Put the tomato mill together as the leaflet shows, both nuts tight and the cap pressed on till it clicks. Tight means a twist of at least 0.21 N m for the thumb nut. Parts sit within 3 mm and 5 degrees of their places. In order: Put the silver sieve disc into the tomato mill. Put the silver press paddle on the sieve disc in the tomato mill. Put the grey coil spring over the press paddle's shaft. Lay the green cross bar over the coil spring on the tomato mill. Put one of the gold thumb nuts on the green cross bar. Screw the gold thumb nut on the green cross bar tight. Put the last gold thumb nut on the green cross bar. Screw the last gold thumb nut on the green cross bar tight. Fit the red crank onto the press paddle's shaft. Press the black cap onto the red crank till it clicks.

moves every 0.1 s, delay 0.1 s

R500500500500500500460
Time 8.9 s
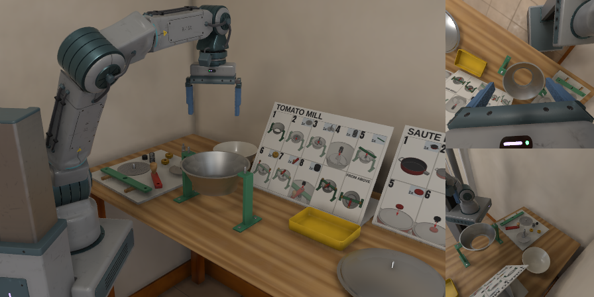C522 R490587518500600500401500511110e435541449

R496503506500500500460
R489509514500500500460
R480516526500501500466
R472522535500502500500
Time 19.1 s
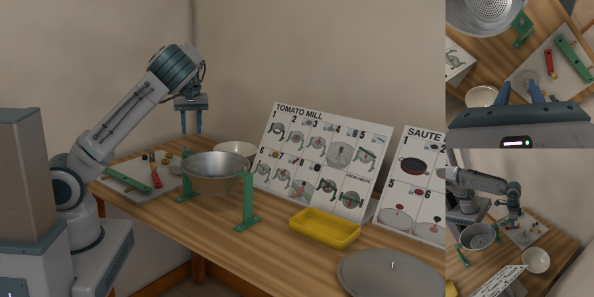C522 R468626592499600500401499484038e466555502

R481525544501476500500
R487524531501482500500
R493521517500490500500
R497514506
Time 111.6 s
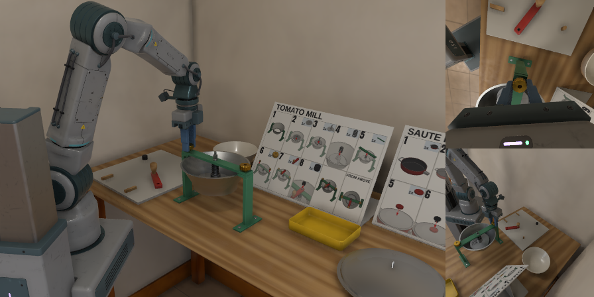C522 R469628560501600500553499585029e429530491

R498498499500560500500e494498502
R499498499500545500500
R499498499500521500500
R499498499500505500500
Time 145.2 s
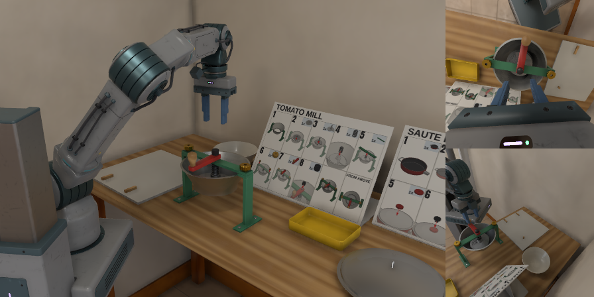C522 R490599541500600501411500546044e455549460

hold
hold
hold
hold
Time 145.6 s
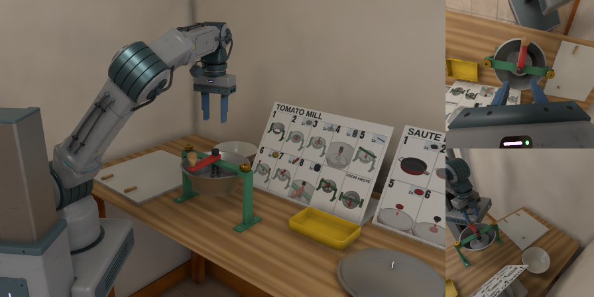C522 R490598541500600501411500546044e455549460

hold
hold
hold
hold
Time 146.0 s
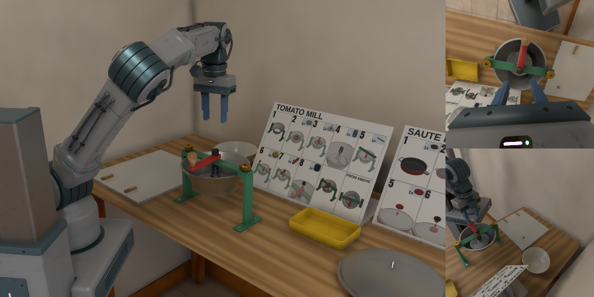C522 R490598541500600501411500546044e455549460

done
